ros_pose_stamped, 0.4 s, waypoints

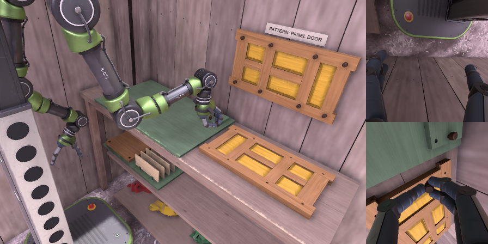R 581 -389 939, 55 -19 -81, 81 -10 58, 3, tips 0 -10 144, 12 11 146, -12 10 146. L 110 220 619, -17 0 -98, -98 0 17, 126, tips 0 75 145, 12 -74 147, -12 -74 147. Base. Camera -256 -940 1574, 62 56 -54, 69 -72 5
right_pose: {position: {x: 0.5813, y: -0.3890, z: 0.9393}, orientation: {x: 0.725, y: 0.617, z: 0.157, w: 0.264}}
right_gripper: {position: 0.0035}
right_thumb: {thumb_x: 0.0000, thumb_y: -0.0103, thumb_z: 0.1443}
right_index: {index_x: 0.0115, index_y: 0.0107, index_z: 0.1463}
right_middle: {middle_x: -0.0115, middle_y: 0.0098, middle_z: 0.1461}
left_pose: {position: {x: 0.1097, y: 0.2203, z: 0.6187}, orientation: {x: 0.704, y: -0.705, z: -0.063, w: 0.061}}
left_gripper: {position: 0.1261}
left_thumb: {thumb_x: 0.0000, thumb_y: 0.0752, thumb_z: 0.1454}
left_index: {index_x: 0.0115, index_y: -0.0741, index_z: 0.1465}
left_middle: {middle_x: -0.0115, middle_y: -0.0741, middle_z: 0.1465}
base: {forward: 0.0000, left: 0.0000, turn_left: 0.000}

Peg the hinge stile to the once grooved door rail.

right_pose: {position: {x: 0.5721, y: -0.4072, z: 0.9390}, orientation: {x: 0.549, y: 0.797, z: 0.061, w: 0.245}}
right_gripper: {position: 0.0000}
right_thumb: {thumb_x: 0.0000, thumb_y: 0.0041, thumb_z: 0.1378}
right_index: {index_x: 0.0115, index_y: -0.0032, index_z: 0.1402}
right_middle: {middle_x: -0.0115, middle_y: -0.0022, middle_z: 0.1410}
left_pose: {position: {x: 0.1096, y: 0.2203, z: 0.6187}, orientation: {x: 0.704, y: -0.705, z: -0.062, w: 0.062}}
